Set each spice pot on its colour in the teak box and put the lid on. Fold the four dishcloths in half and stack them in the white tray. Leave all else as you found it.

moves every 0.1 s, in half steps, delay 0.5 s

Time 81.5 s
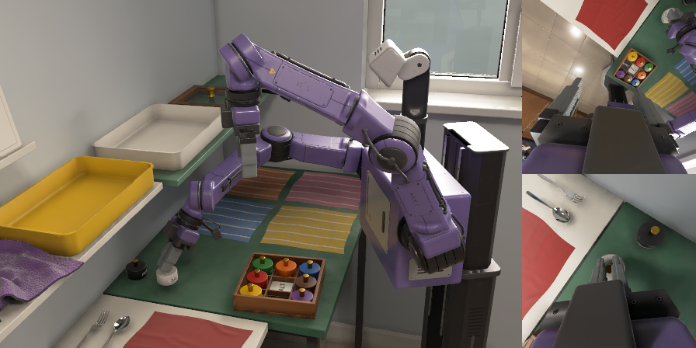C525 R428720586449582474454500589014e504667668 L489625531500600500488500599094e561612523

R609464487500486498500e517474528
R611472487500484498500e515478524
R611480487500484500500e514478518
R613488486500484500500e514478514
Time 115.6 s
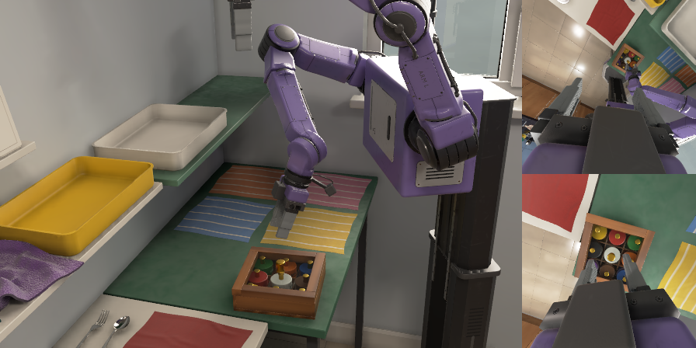C525 R504690578466594492478500597050e508590649 L489563531500600500488500599094e561550523

B500500497
B502500485
B505500468
L497500506 B507500451
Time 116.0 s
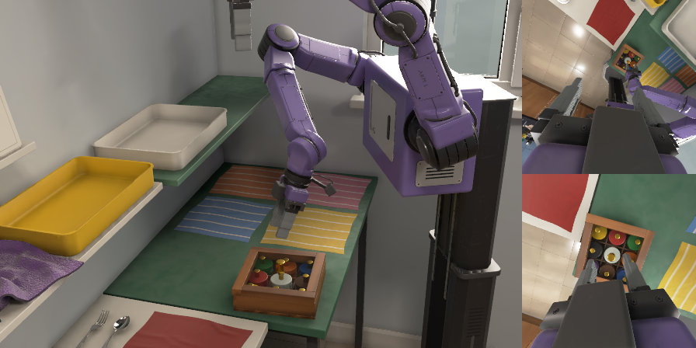C525 R504690578466594492478500597050e508590649 L489563531500600500488500599094e561550523

R495502507 B508500439
B509499432
B510499430
R502498501 L502498501 B510499435
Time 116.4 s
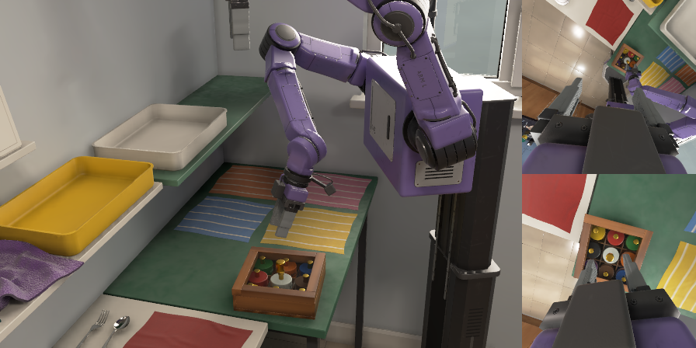C525 R504690579466594493479500598050e508590651 L488563532500600500489500599094e560550524

B508500444
B506500458
L502500495 B504500474
R503498496
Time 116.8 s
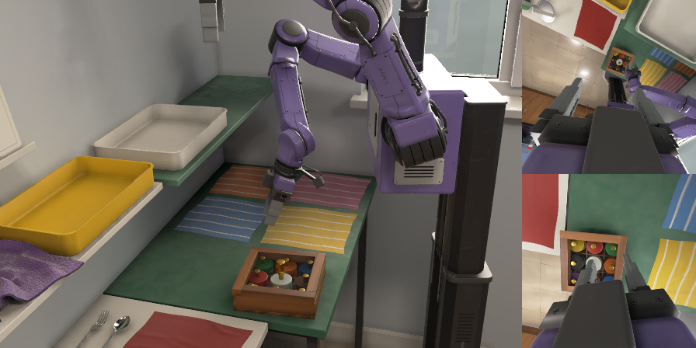C525 R497690598466594499498500600050e515590665 L473563555500600500508500600094e545550531

R502500495 L503500492
hold
L503498496
hold
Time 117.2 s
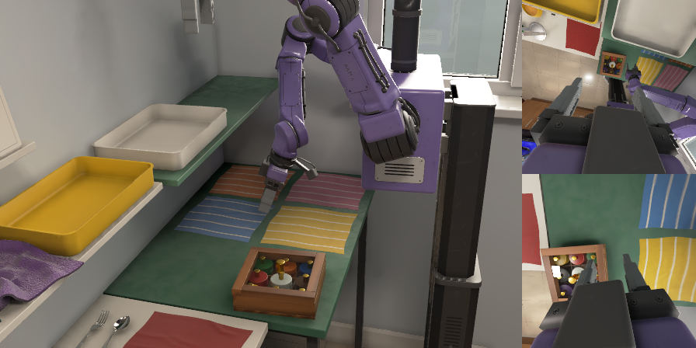C525 R495690613466594504513501599050e523590678 L465563575500600500523500597094e531550542

hold
hold
R500498500 L500500500
hold
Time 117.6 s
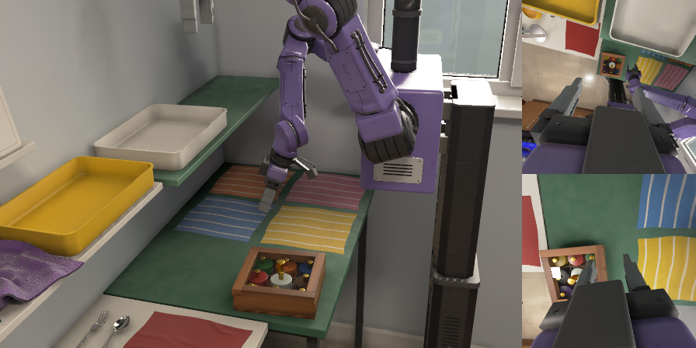C525 R495690613466594504513500599050e524590679 L465563575500600500524500597094e530550542

hold
hold
hold
R503502505500498500500 L505510504500504500500
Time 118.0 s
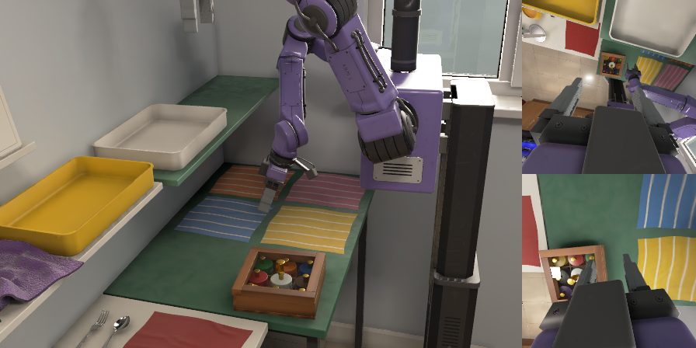C525 R495690614466594504513500599050e524590679 L465563575500600500524500597094e530550542

R506504511499494498500 L509520509500506500500
R509508518501490497500 L515536517500512500500
R513510525500486496500 L521548523500516500496
R517514532500480496500 L527566531500522500500
R520516539499476494500 L533580537500528500500e512502449
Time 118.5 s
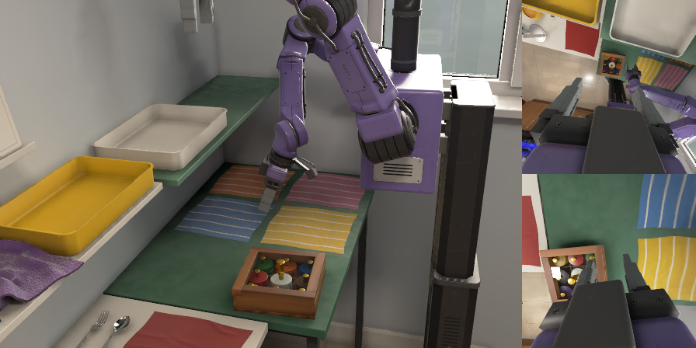C525 R495690613466594504513500599050e524590679 L465563575500600500524500597094e530550542

R523520544499472494500 L538594543500532500497e494514436
R526522550501470493500 L543604548500536500495e467530427
R528524553501470493500 L545610551501538502500e449544427
R526524554503468492503 L547610552501538502497e448544444
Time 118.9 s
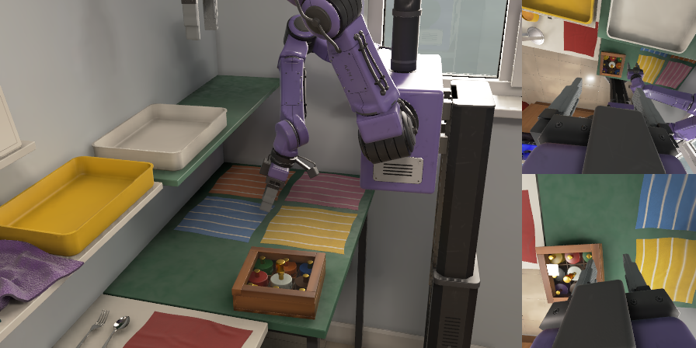C525 R496691616467594503509500600050e525590682 L467568577501600500529500596090e532549538

R528526553502468490500 L547610552503538501500e456538464
R529524555503468492500 L547610552502538499500e463530481
R529524555503468492500 L547612552502538499500e463528494
R529524555503468492500 L547614552500538500495e462526504
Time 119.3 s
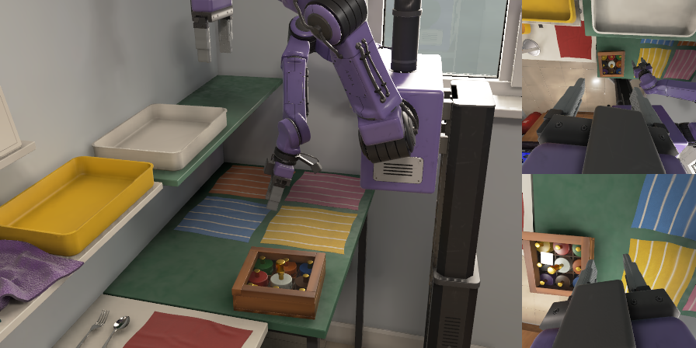C525 R500694623470595497493501600050e527592691 L473583584501600500545500589085e531551529

R527524556503468492500 L547614552500538500500e461526511
R526524554503468492500 L546614550500538500497e458526519
R527524556505468493500 L547612552502538499500e456526528
R529524555505468493500 L547614552502538499500e455528535
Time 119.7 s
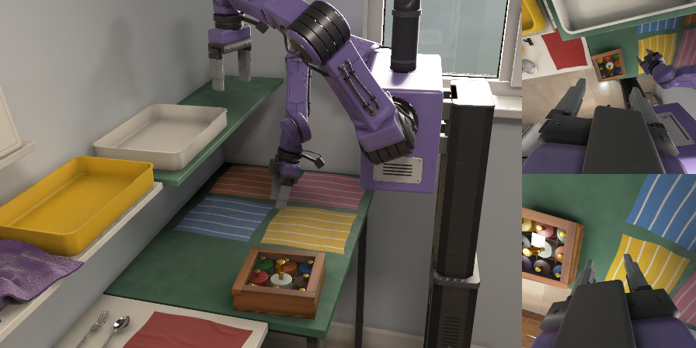C525 R505698632476597493475500597053e532594702 L481602593500600500564500577082e523558521

R529524555505466493500 L547614552502538499500e454530542
R528524553505466493500 L547614552500538500495e454534551
R526524554506468495500 L547612552500538500500e454536558
R526524554506468495500 L547614552500538500500e454540564
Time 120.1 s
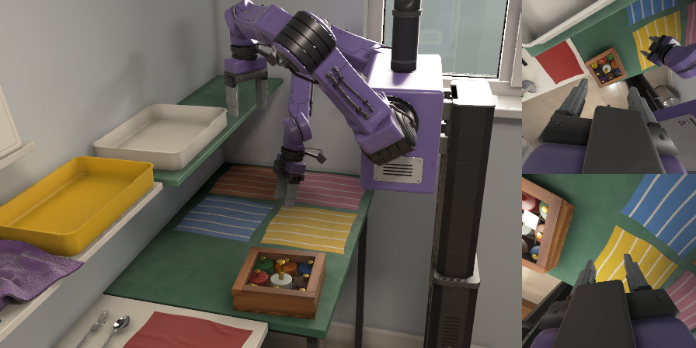C525 R509702641481598490457501590053e538597710 L489622601500600499579500561074e517562523

R529524555506468495500 L547614552502538499500e457542570
R529524555506468495500e532510526 L547614552502538499495e460546575
R529524555508468494500e530510523 L546614550503538501500e465552579
R528524553508468494500 L545614551501536502500e468558582
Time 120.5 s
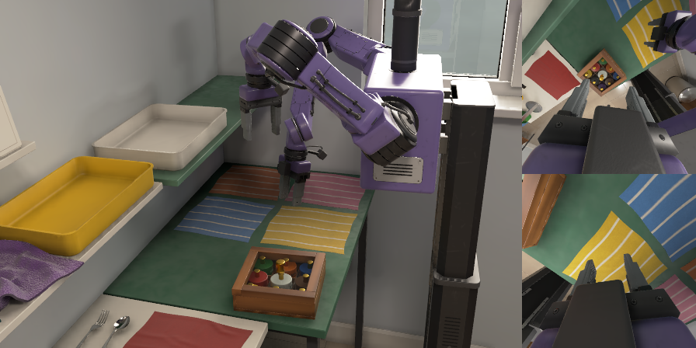C525 R513706650487599490442500582053e544598716 L496639609500600500590500544069e509567530

R528526553508468494500 L545616551501536502500
R528526553507468496503 L544616549500536500495
R529528552507470496500 L543618548500534500500e483572585
R530528550507472496500 L539618545500532500500e488580581
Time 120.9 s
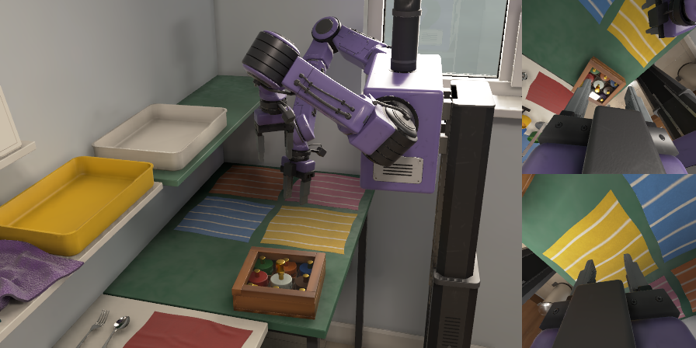C525 R519710660492599491426500567053e549599721 L505660619500600499598500521064e502574542

R531530547507474496500 L536622542503530501500e494582575
R532532544505476497500 L531624538503528501497e501584572
R532534540505480497500 L526620532501524502500e504588563
R531536534504484498500 L522616525501518502500
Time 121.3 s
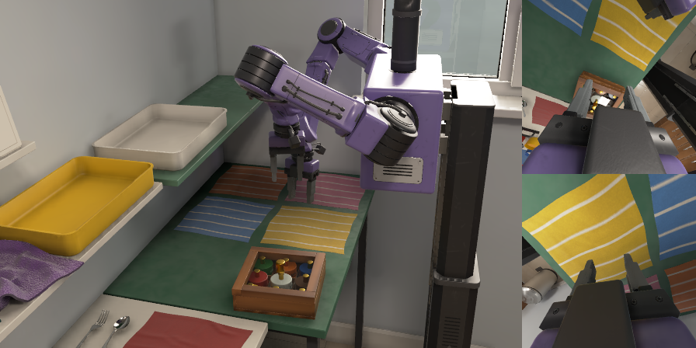C525 R523714669497600494415500552056e554601724 L512680627500600499600500499059e497584556

R530534527504488498500 L514606518501512502500
R526532520 L507596510501508502500
R523528515503496501500 L503580505
R519526510 L501566502e508552516
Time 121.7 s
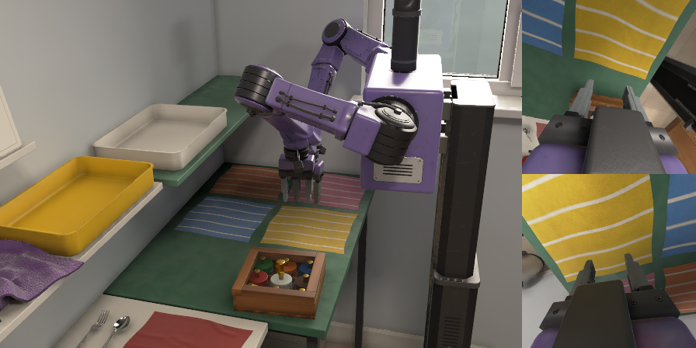C525 R528720677499600498407500538056e558602727 L519700635501600500598499480056e496597570

R514520506 L498552501e506544511
R511516503 L497538499500500500500
L497522499
hold
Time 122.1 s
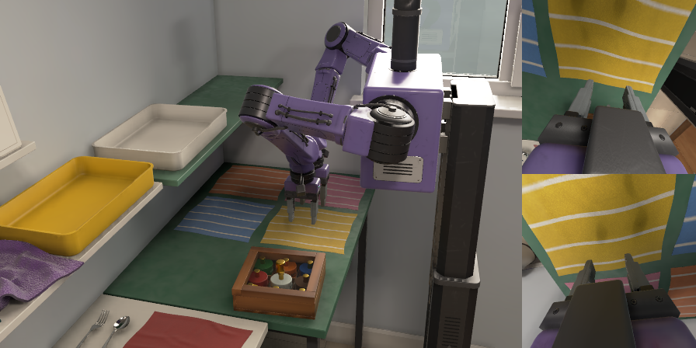C525 R533725682500600500405500530056e559605728 L523719639500600500596500471056e497611578

hold
hold
R500502500
R502508499 L502508499
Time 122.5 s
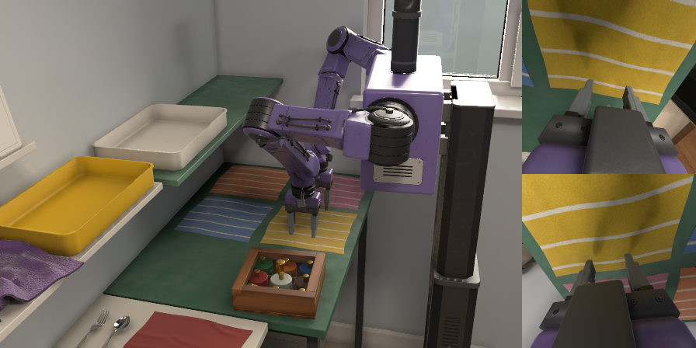C525 R536729684500600500404500530056e561608729 L523729639500600500596500471056e498618580

R502516499 L501516497
R502520499499500498500 L503524496
R502522499 L501524497
R502518499 L501518497
R502512499 L502512499
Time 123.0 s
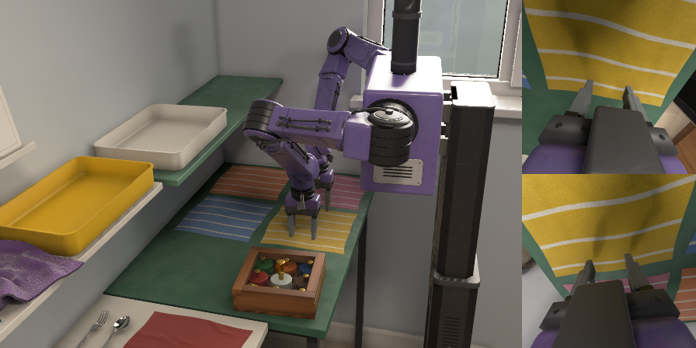C525 R537730684500600500404500530056e561609730 L523730639500600500596500471056e499619581

R502508499 L500508500
L500506500
L500506500
hold
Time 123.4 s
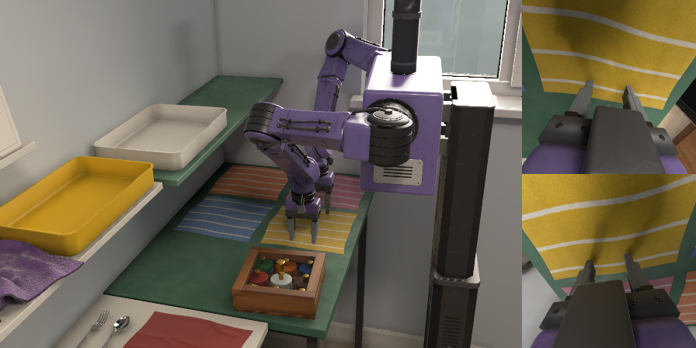C525 R537733684500600500405500530056e559611729 L523733638500600500596500471056e499621581

hold
L500504500
hold
hold
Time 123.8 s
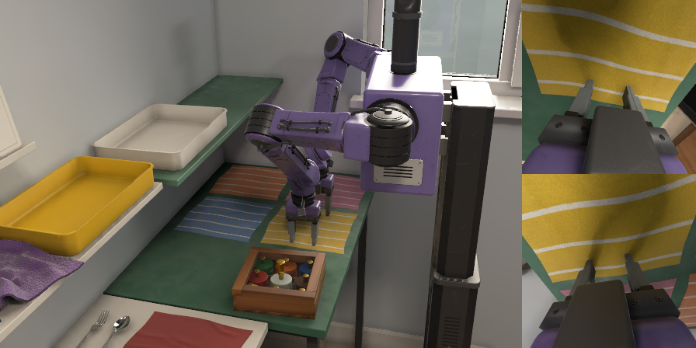C525 R537734684500600500404500530056e559612729 L523734638500600500596500471056e499622582

hold
R500504500500500500494 L500504500501500502495
hold
R500502500 L498504501500500500497
L497504499500500500490
R500504500499500498495 L496504500500500500496
hold
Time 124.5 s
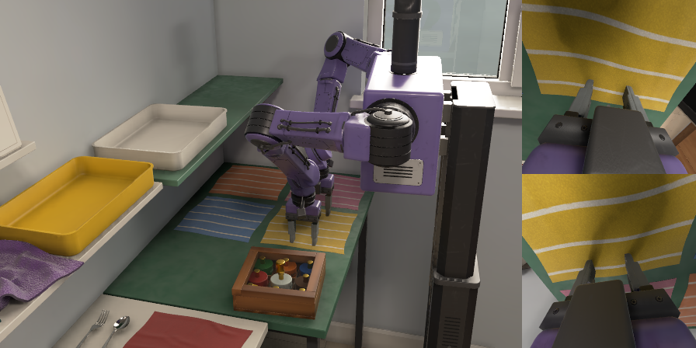C525 R537734684500600500404500530056e559612729 L523734638500600500596500471054e499622582

R500504500500500500493 L496504500501500502496
hold
L497506499
L497506499500500500497
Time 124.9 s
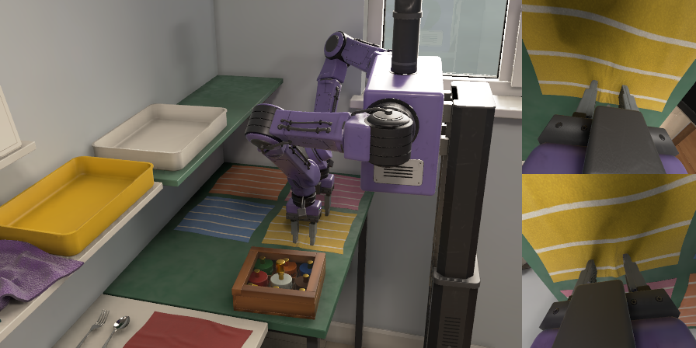C525 R537734684500600500404500530045e559612729 L523734638500600500596500470041e500622582

L497504499
L496504500
R500504500499500498495 L496504500501500502496
hold
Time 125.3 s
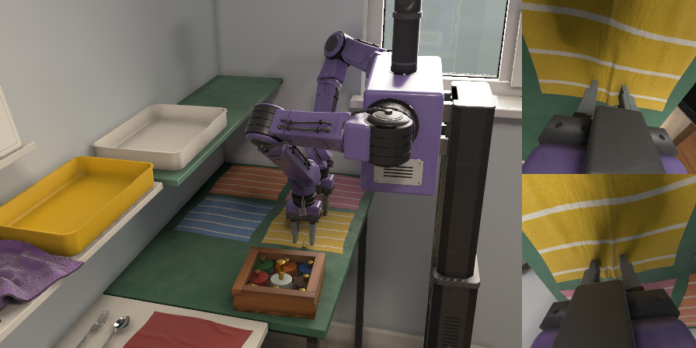C525 R537734684500600500404500530038e559612729 L523734638500600500596500470040e500622582

R500504500500500500494 L497506499500500500494
hold
R500504500500500500495 L496504500500500500494
hold
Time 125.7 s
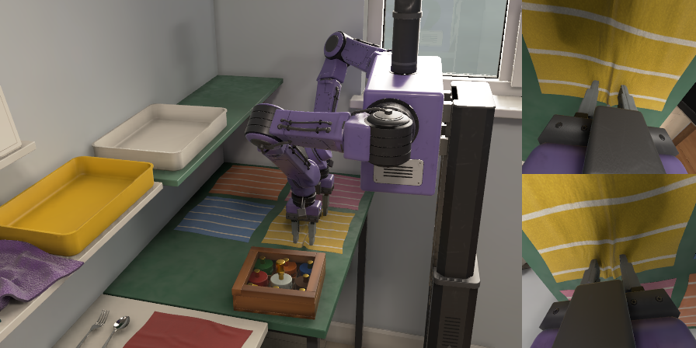C525 R537734684500600500404500530038e559612729 L523734638500600500596500470038e499622582

R498506501500500500497
R500504500
R500504500500500500496 L498506501500500500494
hold
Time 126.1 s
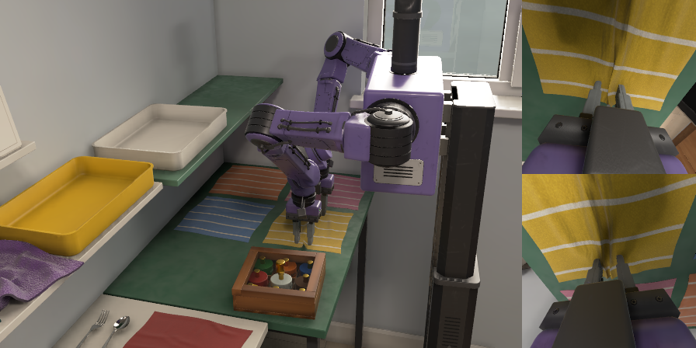C525 R537734684500600500404500530024e559612729 L523734638500600500596500470023e499622582

R498504501499500498493 L498504501500500500494
hold
R499504503500500500488 L500504500500500500494
L500504500500500500494
